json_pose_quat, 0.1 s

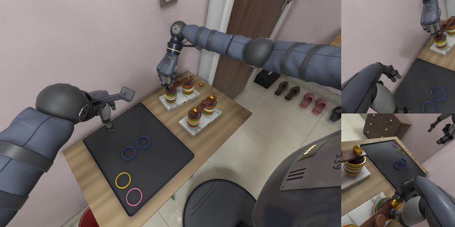R 622 -111 133, 0 0 -100, -31 95 0, 18, tips 15 29 124, 24 62 125, 6 63 126, -10 40 65, -22 39 59. L 540 199 252, 0 0 -100, -90 43 0, 64, tips 15 -7 124, 24 -86 126, 6 -86 126, -10 -40 66, -21 -38 59. Base. Camera 209 222 645, 45 -35 -82, -65 -76 -3
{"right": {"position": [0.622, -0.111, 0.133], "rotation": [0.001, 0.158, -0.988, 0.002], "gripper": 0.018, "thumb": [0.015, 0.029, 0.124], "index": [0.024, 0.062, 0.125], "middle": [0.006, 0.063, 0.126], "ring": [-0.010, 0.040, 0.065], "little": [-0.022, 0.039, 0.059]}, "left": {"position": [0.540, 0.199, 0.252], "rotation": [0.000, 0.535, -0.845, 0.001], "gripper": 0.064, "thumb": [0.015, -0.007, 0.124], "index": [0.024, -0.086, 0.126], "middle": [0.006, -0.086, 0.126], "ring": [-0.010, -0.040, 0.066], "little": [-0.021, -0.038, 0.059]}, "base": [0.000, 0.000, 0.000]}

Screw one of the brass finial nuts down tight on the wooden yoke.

{"right": {"position": [0.622, -0.112, 0.133], "gripper": 0.003, "thumb": [0.017, 0.043, 0.121], "index": [0.023, 0.056, 0.124], "middle": [0.006, 0.057, 0.123], "ring": [-0.010, 0.040, 0.063], "little": [-0.021, 0.039, 0.057]}, "left": {"position": [0.539, 0.199, 0.252], "thumb": [0.014, -0.007, 0.124], "index": [0.023, -0.086, 0.126], "ring": [-0.010, -0.040, 0.065], "little": [-0.020, -0.039, 0.058]}}
